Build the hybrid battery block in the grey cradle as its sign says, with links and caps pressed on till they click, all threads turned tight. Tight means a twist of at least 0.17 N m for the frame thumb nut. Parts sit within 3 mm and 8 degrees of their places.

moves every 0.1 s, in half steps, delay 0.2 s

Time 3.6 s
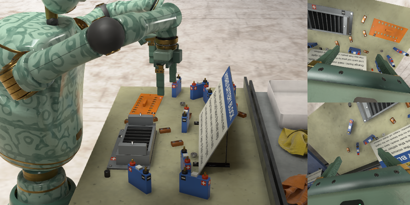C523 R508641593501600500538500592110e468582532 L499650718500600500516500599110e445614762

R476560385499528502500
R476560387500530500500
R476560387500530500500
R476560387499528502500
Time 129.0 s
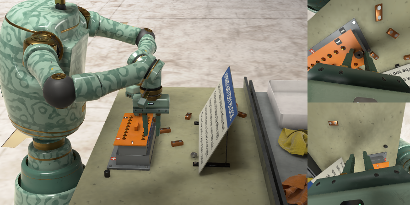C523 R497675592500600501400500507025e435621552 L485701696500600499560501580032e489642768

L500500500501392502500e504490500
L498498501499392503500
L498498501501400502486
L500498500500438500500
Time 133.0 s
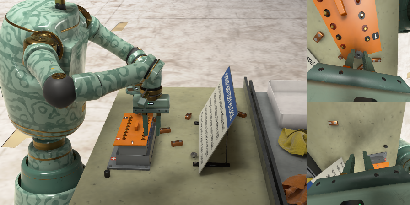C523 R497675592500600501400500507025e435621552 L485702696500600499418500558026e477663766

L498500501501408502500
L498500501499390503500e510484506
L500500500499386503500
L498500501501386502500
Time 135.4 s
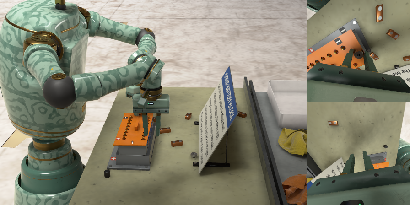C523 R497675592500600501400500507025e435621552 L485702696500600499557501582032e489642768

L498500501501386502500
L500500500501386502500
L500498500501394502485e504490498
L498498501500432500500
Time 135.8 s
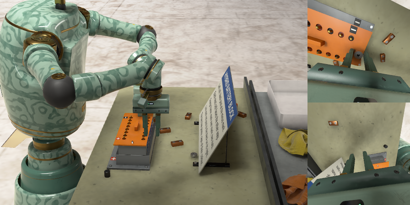C523 R497675592500600501400500507025e435621552 L485702696500600499478501598032e490639768

L498500501500484500500
L498500501500546500500
L498498501499592498500
L498498501499612498500
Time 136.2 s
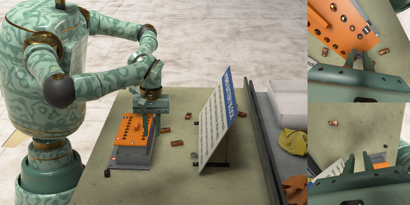C523 R497675592500600501400500507025e435621552 L485702696500600499462501593024e490638767

L498498501499616498500e493520504
L498498501499616498500
L498498501497616499500
L498498501497616499500
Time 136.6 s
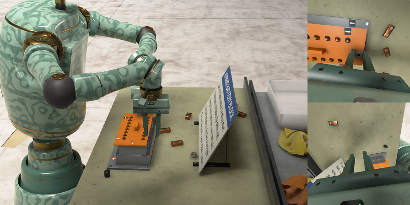C523 R497675592500600501400500507025e435621552 L485702696500600500542500591024e489642768

L498498501499614498500
L498498501499616498500e492520502
L498498501499616498500
L498498501499616498500
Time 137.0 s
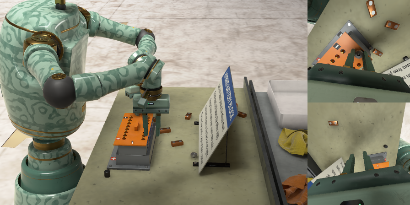C523 R497675592500600501400500507025e435621552 L485702696500600499596500530024e488645768

L498498501499616498500
L498498501499614498500e491518500
L500498500498614496500
L500498500498616496500
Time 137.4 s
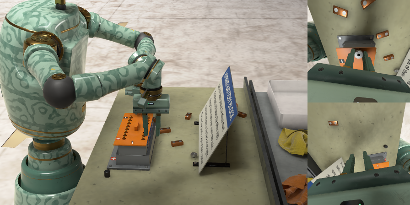C523 R497675592500600501400500507025e435621552 L485702696499600499586500449024e486648768

L500498500498616496500
L500498500498616496500e488520500
L500498500498616496500
L500498500496616497500
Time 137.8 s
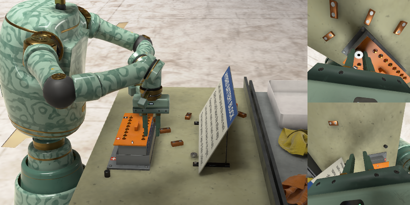C523 R497675592500600501400500507025e435621552 L485702696499600500520500402024e484652768

L500498500497614499500e488520500
L500496500497614499500
L499496498496616497500
L499496498496616497500
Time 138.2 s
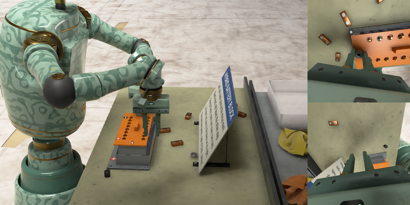C523 R497675592500600501400500507025e435621552 L485702696499600500441499419024e482655767

L499496498499614498500e486522496
L499496498499614498500
L499496498499616498500
L499496498496616497500
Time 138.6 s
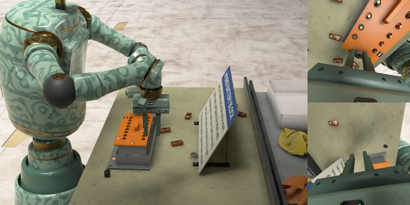C523 R497675592500600501400500507025e435621552 L485702696500600500401500489024e480660767

L499496498496608497500e486522496
L499496498499570498500
L499496498499528498500
hold
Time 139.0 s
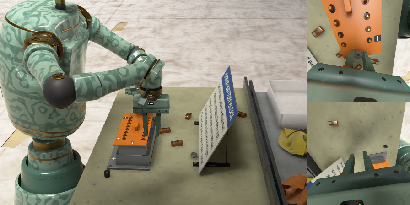C523 R497675592500600501400500507025e435621552 L485702696500600499418500557024e478663766

hold
L499496498500494500510
L499496498500482500508
L498498501500444500500
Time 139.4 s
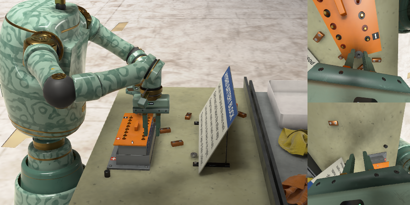C523 R497675592500600501400500507025e435621552 L485702696500600499418500558034e478663766

L499500503501408502500e507486505
L501500502501390502500
L500500500501386502500
L498500501501384502500
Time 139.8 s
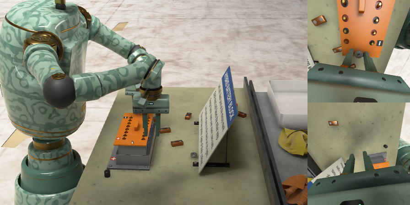C523 R497675592500600501400500507025e435621552 L485701696500600499400500506032e479660767

L498500501499386503500e509484504
L498498501501384502500
L498498501501384502500
L500498500501386502500e508484502
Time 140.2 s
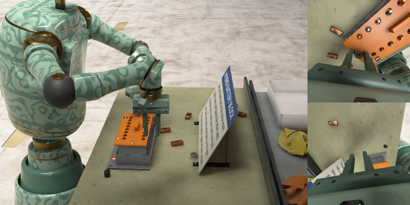C523 R497675592500600501400500507025e435621552 L485702696500600499429499430032e482656768

L500500500501386502500
L497500499501384502500
L498498501501386502500e508484502
L500498500501386502500
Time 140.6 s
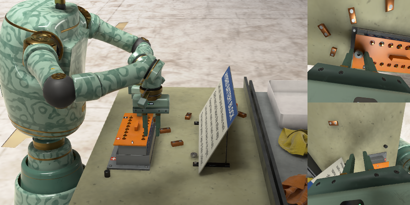C523 R497675592500600501400500507025e435621552 L485702696500600499505499400032e484652768

L500500500501386502500
L500500500501384502500e507486501
L498498501501384502500
L498498501501386502500
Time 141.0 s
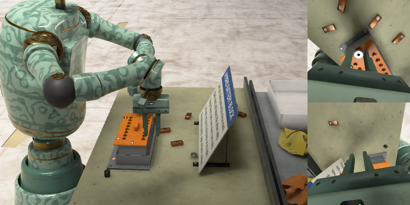C523 R497675592500600501400500507025e435621552 L485702696500600499577499436032e486649768

L498500501501386502500
L500500500501384502500e504488500
L500498500501384502500
L498498501501386502500
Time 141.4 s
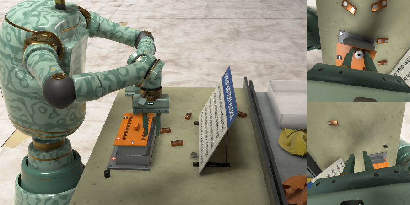C523 R497675592500600501400500507025e435621552 L485702696500600499599500514032e487645768

L498500501501386502500
L500498500501386502500e506488499
L500498500501384502500
L500498500501386502500
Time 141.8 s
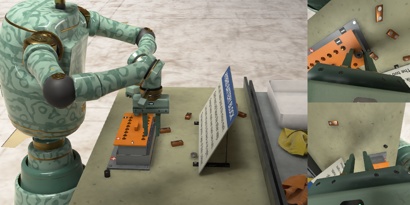C523 R497675592500600501400500507025e435621552 L485702696500600499557500582032e489642768

L498500501500386500500
L498500501500384500500e503490501
L498500501501392502485
L500498500499434503500
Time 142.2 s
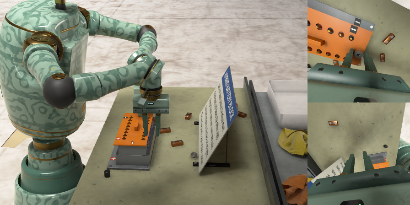C523 R497675592500600501400500507025e435621552 L485702696500600499477501597032e490639767

L498498501500486500500
L498498501499546498500
L498498501499590498500
L498498501499612498500
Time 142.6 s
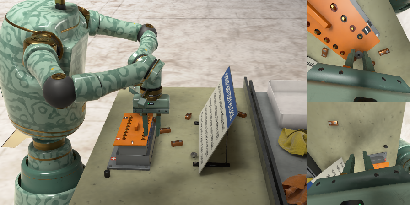C523 R497675592500600501400500507025e435621552 L485702696500600499462501592024e490638767

L498498501499616498500e493520504
L498498501499616498500
L498498501497614499500
L498498501497616499500
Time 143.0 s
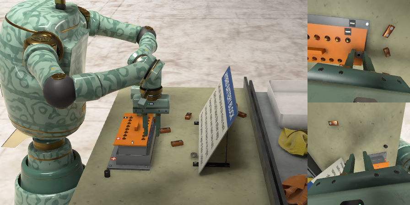C523 R497675592500600501400500507025e435621552 L485702696500600500541500591024e489642768

L500498500499616498500e492518502
L500498500499616498500
L500498500499616498500
L500498500499614498500
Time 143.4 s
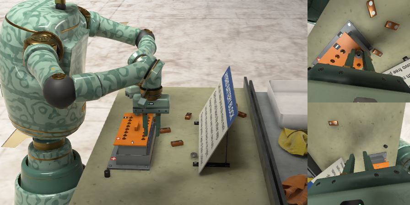C523 R497675592500600501400500507025e435621552 L485702696500600499595501530024e487645768

L500498500498614496500e491518500
L500498500498616496500
L500496500498616496500
L497496499498616496500e491518500
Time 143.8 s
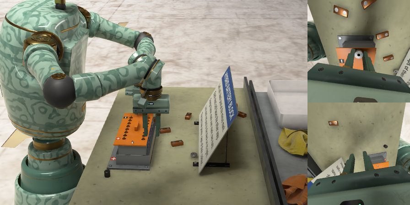C523 R497675592500600501400500507025e435621552 L485702696499600499586500450024e486648768

L500500500500486500500
hold
hold
hold
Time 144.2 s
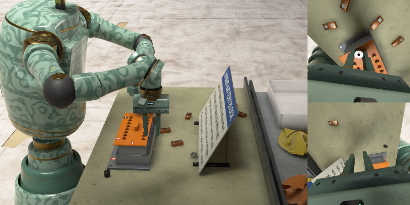C523 R496675592500600501400500507025e435621552 L485702696500600499578499437024e486649768

hold
L500500500501500502490
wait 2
L500500500500514500500
L500500500500530500500
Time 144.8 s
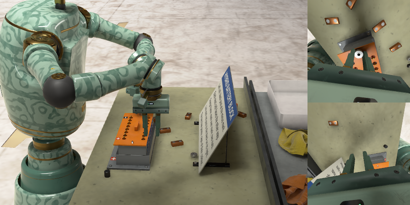C523 R497675592500600501400500507025e435621552 L485702696500600499578500438024e486649768

L500500500500540500500
L500500500500540500500
L500500500500528500500
hold
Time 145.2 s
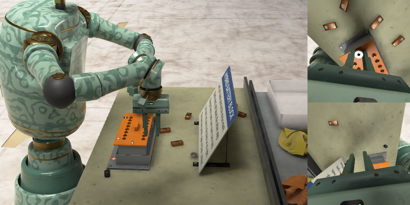C523 R497675592500600501400500507025e435621552 L485702696499600499561500421024e486649768

hold
L500500500499502498511
hold
L498498501
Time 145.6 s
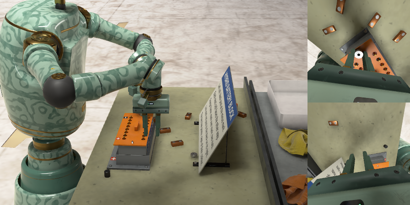C523 R497675592500600501400500507025e435621552 L485702696499600499557500418035e485649768

L502482508
L510462522
L524454553
L537456585
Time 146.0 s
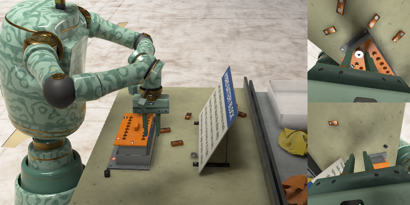C523 R497675592500600501400500507025e435621552 L486698698500600499557499418035e486646770

L548458604502498499500e465466594
L552460611
L551462614
L553462613503498501500
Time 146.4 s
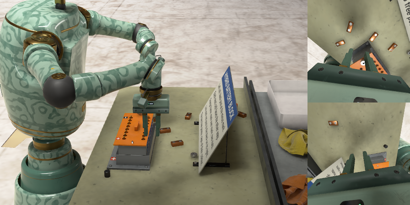C523 R497675592500600501400500507025e435621552 L495689718500600499557499418035e480639788

L553460613
L553460613502498499500
L550462607
L545466599
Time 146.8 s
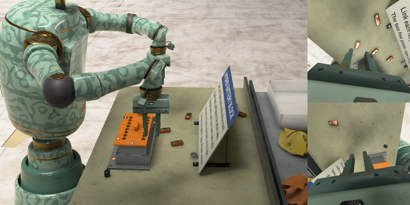C523 R497675592500600501400500507025e435621552 L506681741500600500558499419035e469631803

L535472577500498500500
L524482553
L512490526
L505496509502500499500
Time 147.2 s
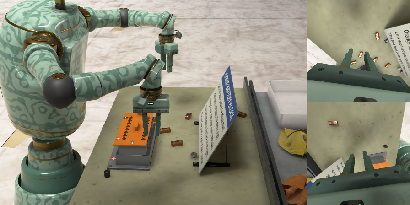C523 R497675592500600501400500507025e435621552 L513675758500600499559499419035e462627809

hold
hold
hold
hold
R507504512500510500516
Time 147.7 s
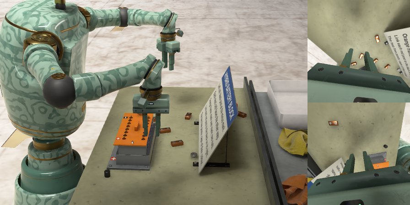C523 R497675592500600501400500507025e435621552 L514674759500600500559500419035e462627809

R516510525500522500500
R531524544500536500500
R541540558500546500500
R545550566500554500500
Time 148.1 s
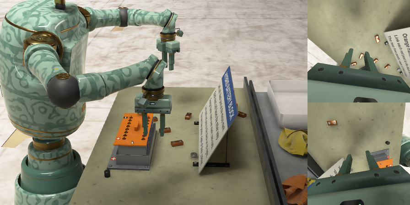C523 R500678597500600501402500521041e441622555 L514674759501600500559500419035e462627809

R547552570500556500500
R548552572499558498500
R548552572499558498500
R548552572500560500500
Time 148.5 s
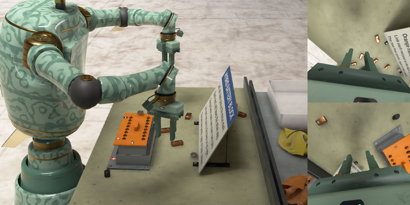C523 R510688611500600500418500558041e455627565 L514674759501600500559500419035e462627809

R548552572500560500500
R548554572500558500500
R550554571499558498500
R550552571501558497500
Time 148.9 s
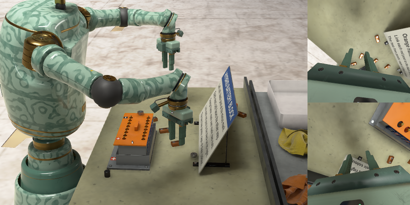C523 R521700626499600500449500586041e467632579 L514674759501600500559500419035e462627809

R548552572501558497500
R545548566499554498500
R540544560500548500500
R531534544502538499500
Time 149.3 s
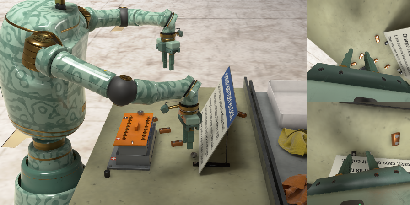C523 R531711640499600500488500599041e476638597 L514674759501600500559500419035e462627809

R521522530501526497500
R509510513499514498500
R503504505
hold
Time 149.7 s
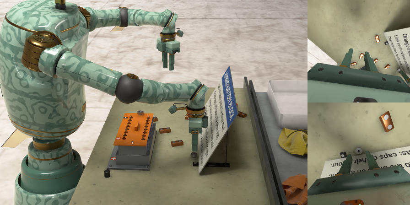C523 R536716647499600500509500600041e478641608 L514674759501600500559500419035e462627809

hold
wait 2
R499498498
hold
hold
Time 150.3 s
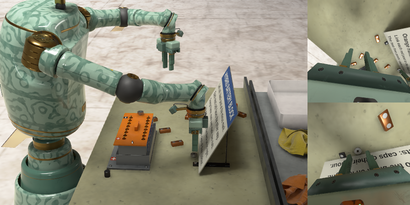C523 R536716647500600500509500600041e478641608 L514674759500600500559500419035e462627809

hold
R497516499
R494534497502500499500
R492542498
R495534498
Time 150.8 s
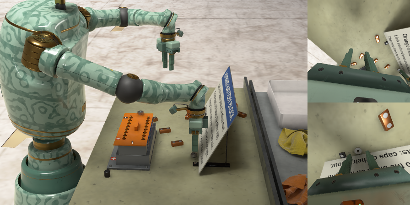C523 R535718647500600500509500600041e478643608 L514674759501600500559499419035e462627809

R498522501
R500512500
hold
hold
